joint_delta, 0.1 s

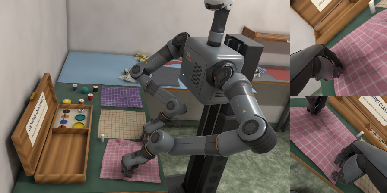R joints 47 22 -99 121 11 -102 118, 311 74 820, -8 1 -100, 99 -9 -8, 20, tips 17 28 123, 25 66 125, 6 64 124, -13 40 67. L joints 28 83 -75 124 8 -37 79, 460 246 816, -1 1 -100, -97 23 1, 0, tips 19 -50 121, 25 -61 124, 6 -45 124, -13 -41 59. Torso joints 683. Camera 715 984 1625, -31 -82 -48, -95 29 12

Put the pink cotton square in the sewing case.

R502502513510508488494499t500500501i500500500m500500500r500500500 L502507500508507498497500t500490496i499506498m500505497r500500499
